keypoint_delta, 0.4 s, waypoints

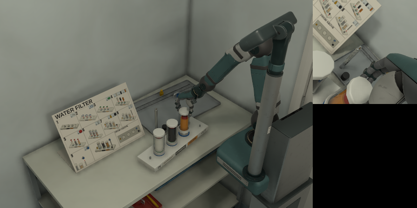R 128 1199 1510, 0 100 -2, -72 1 69, 51, tips 14 13 125, 24 79 125, 7 79 126. Base. Camera 1378, -1 61 79, 100 1 0

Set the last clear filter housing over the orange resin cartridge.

R501507498489501514510499493t503521497i499490499m500489498
